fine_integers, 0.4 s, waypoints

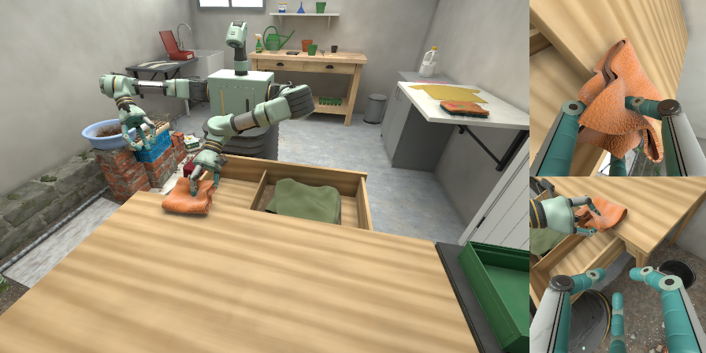R 494 -210 959, 41 58 -71, 29 -82 -50, 40, tips 0 -28 147, 24 14 147, -24 14 147. L 599 24 863, 75 -10 -66, 65 -9 75, 10, tips 0 17 143, 10 -5 139, -9 -5 139. Base. Camera 1144 381 1358, -80 -19 -57, -24 97 1
49381,-20956,95865,-24533,-2114,-6601,4022,0,-2800,14669,2447,1385,14696,-2441,1416,14691,59948,2411,86277,18080,15826,7246,979,0,1727,14262,977,-499,13860,-912,-509,13878,0,0,0

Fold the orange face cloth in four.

49411,-20943,95850,-24534,-2113,-6597,4011,0,-2810,14667,2462,1382,14691,-2446,1431,14686,59942,2403,86476,18035,15920,7287,0,0,1370,14446,1049,-618,14365,-1006,-525,14315,-4,3,-1
